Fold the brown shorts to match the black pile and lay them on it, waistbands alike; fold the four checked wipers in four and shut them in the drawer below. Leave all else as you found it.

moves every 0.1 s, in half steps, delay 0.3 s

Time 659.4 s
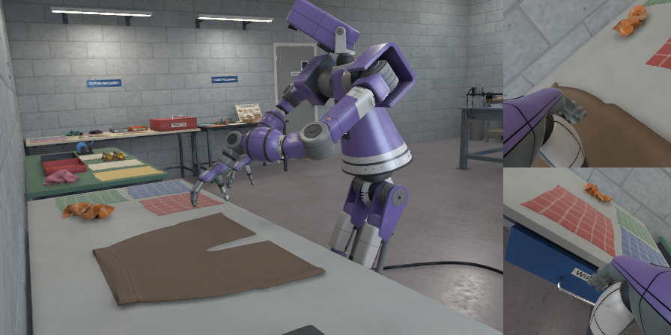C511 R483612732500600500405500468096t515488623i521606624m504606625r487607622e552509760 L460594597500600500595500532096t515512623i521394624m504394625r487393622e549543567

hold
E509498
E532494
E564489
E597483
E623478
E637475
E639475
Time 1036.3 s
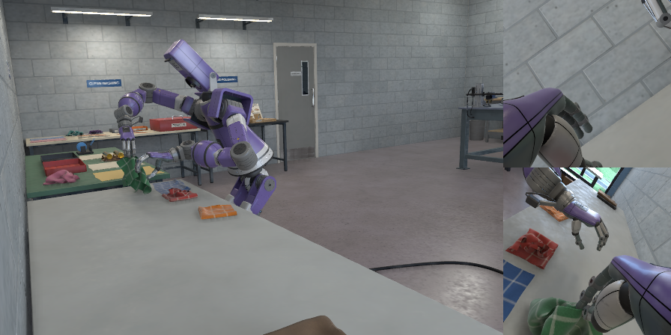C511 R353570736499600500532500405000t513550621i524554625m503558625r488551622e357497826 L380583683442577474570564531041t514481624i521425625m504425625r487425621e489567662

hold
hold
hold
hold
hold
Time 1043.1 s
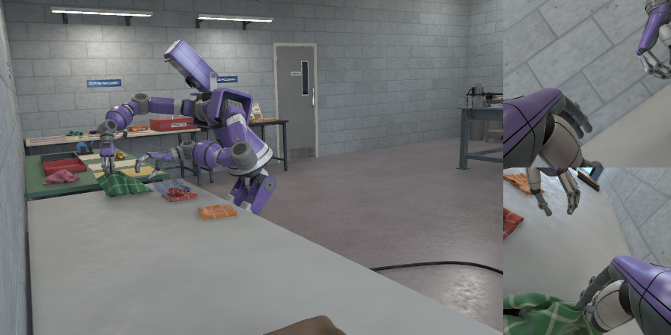C511 R332587720500600500519500402000t513550620i524555625m503558625r488551622e351514806 L380584683442577474570564531041t514481624i521425625m504425625r487425621e489567663

R478522490499502502500
R480520491499504502500
R485516494
R489512496500502500500
R495508497
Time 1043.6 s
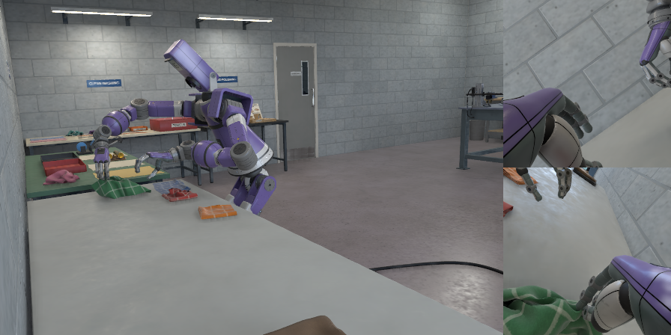C511 R325593717500600500516500401000t513550621i524555625m503558625r488551622e351520801 L380584683442577474570564531041t514481624i521425625m504425625r487425621e489567663

hold
hold
hold
hold
hold
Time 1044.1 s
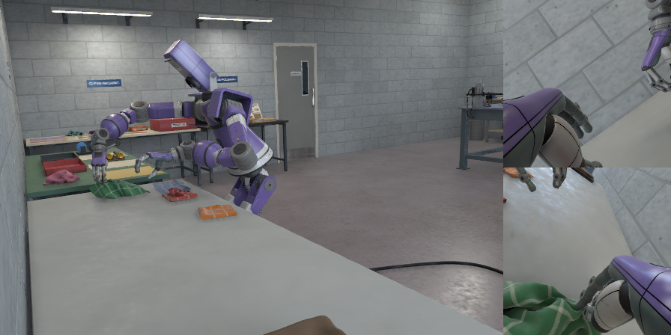C511 R324596717500600500515500401000t513550621i524555625m503558625r488551622e351522800 L380584683442577474570564531041t514481624i521425625m504425625r487425621e489567663

hold
hold
hold
hold
hold
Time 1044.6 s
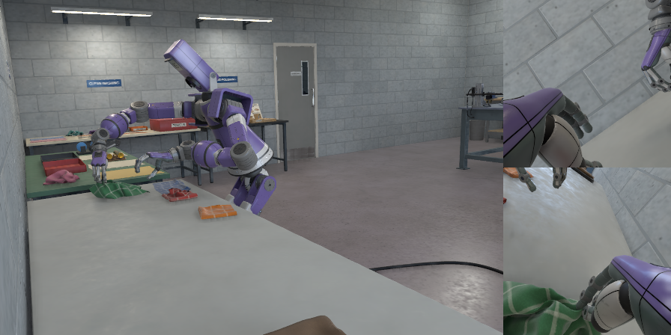C511 R324596717500600500515500401000t513550621i524555625m503558625r488551622e351522800 L380584683442577474570564531041t514481624i521425625m504425625r487425621e489567662

hold
L497500510502498496500
R498500499 L493502521504496493500
L488504534505494491500
R498502499 L486506542507492488500t501500500i500501500m500501500
R499504502 L484508546509492484500
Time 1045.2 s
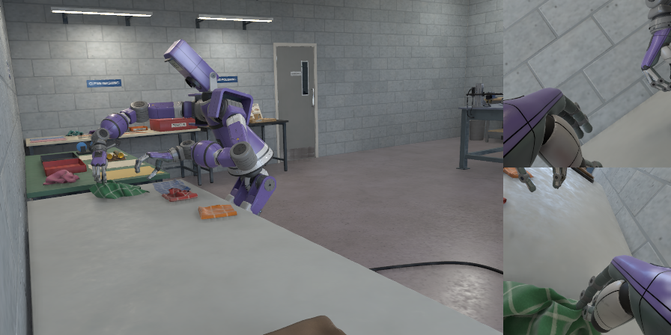C511 R324596717500600500515500401000t513550621i524555625m503558625r488551622e352522800 L379584684443578474571562532041t514481624i521425625m504425625r487425621e487569664

R499506502 L484512550509492484500t500499500r500501500
R498506499 L484514550510492485500e433536539
R498504499 L485514549510492485500e433530539
R498506499 L485514549509490484500e435528544
R497506501 L485516549510490482500
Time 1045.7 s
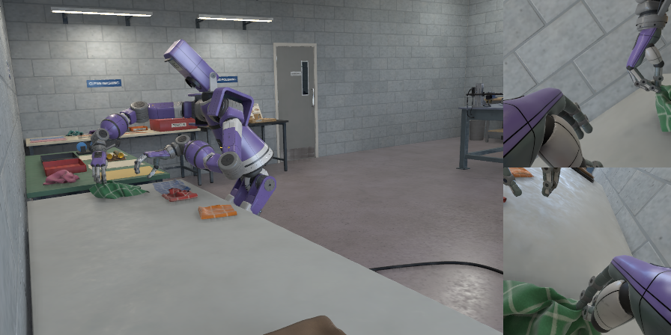C511 R323597717500600500515500401000t513550621i524555625m503558625r488551622e352522799 L376586697455586477576551542040t515481624i521426625m504426625r487425621e470580673

R498506499 L486518547509492484500i500501500m500501500
R498508499 L486520547509492484500r500501500
R498508499 L487520545509490484500t501495500i500503500m500502500
R497508501 L487520545510492482500t500499500i500501500m501500500
R499508502 L486522547511494483500i500499500m500499500
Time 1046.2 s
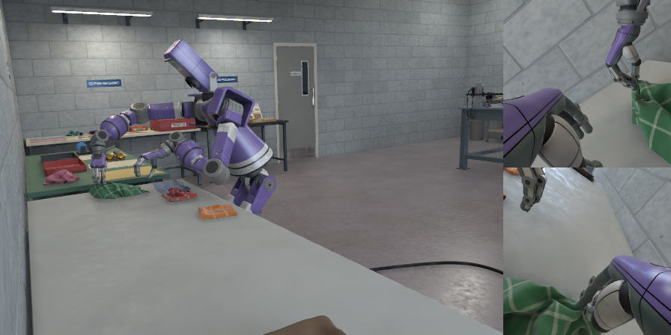C511 R323598716500600500515500401000t513550621i524555625m503558625r488551622e352524799 L372591710470594481578535552039t515480624i521427625m504426625r487426621e455587686

R500508500 L486524547510498485500m500499500e465504540
R498510499 L487526550510500485500i500499500e469504536
R496512498 L488528548513500484500
R497512501 L490534543513500484500
R497512501 L492536535510500485500
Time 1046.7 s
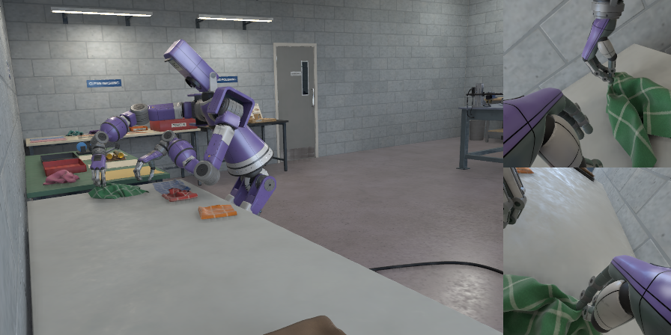C511 R322600716500600500515500401000t513550621i524555625m503558625r488551622e352526798 L369598723486598489579518559037t515479624i521427625m504426625r487426621e444589698

R498514499 L494538524508500489500
R499514497 L495536513506500494500
R498512499 L497534505
R498508499 L499526502
L499516502
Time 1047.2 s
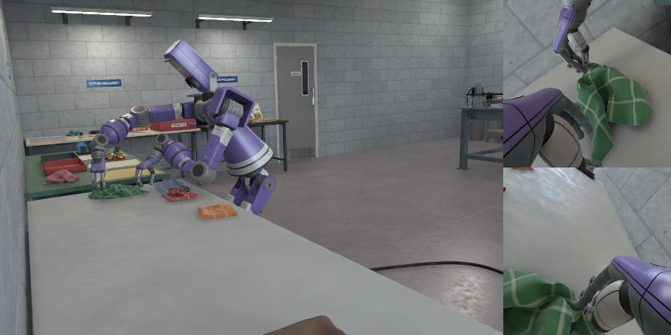C511 R322604716500600500515500401000t513550621i524555625m503558625r488551622e352528797 L367607733499600499580502560037t515479624i521427625m504426625r487426621e442591706

R500502500
L500500500
hold
hold
hold
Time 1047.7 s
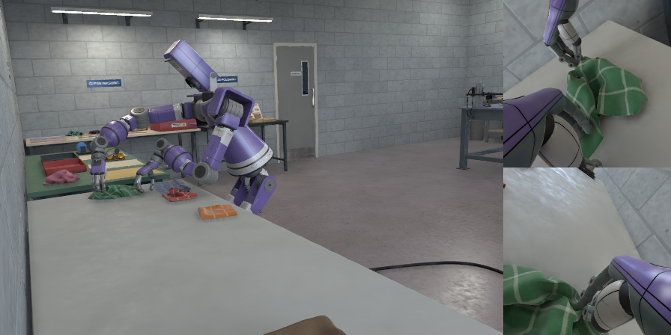C511 R321605716500600500515500401000t513550621i524555625m503558625r488551622e352529796 L367612733499600499580501560037t515479624i521427625m504426625r487426621e444592706

L500504500
L500506500
L500506500
L500506500
L500508500
L501508498
L501510498
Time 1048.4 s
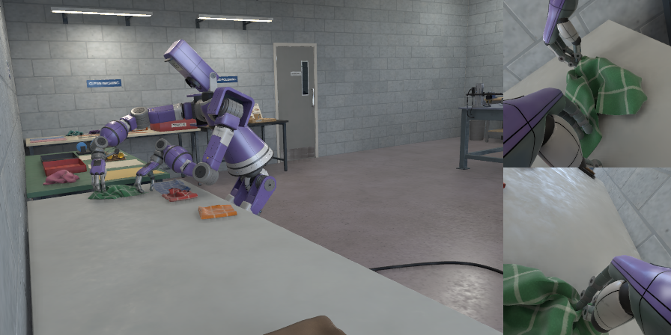C511 R321605716500600500515500401000t513550621i524555625m503558625r488551622e352529796 L367613733499600499580501560037t515479624i521427625m504426625r487426621e444592706

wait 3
L502508501501500498500
L500506500502500496500t500498500i500502500m500503500r500502500
Lt501494500m500501500r500506500
R500500500 L501506498t501486497i500507499m500504499
L501508498t502477493i500513497m500507498r500504500
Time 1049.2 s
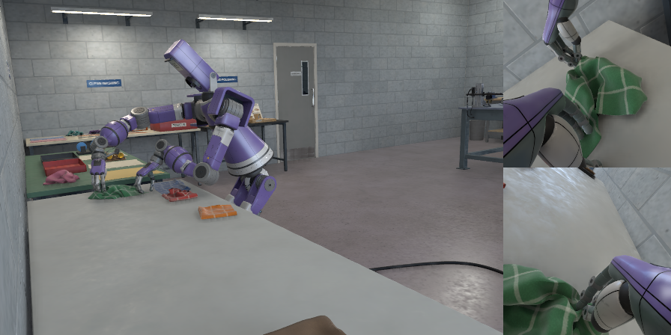C511 R321605716500600500515500401000t513550621i524555625m503558625r488551622e352529796 L367613733499600500580501560037t515479624i521427625m504427625r487426621e444592706

L498506499t499500501i500503501m500504501r500502500
L498504499i500497501m500498501r500502500
L498504499t500502502i500500501m500500501r500504500
Lt500502501i500499501m500501501r500502500
L497506496t501497499m500501500r500503500
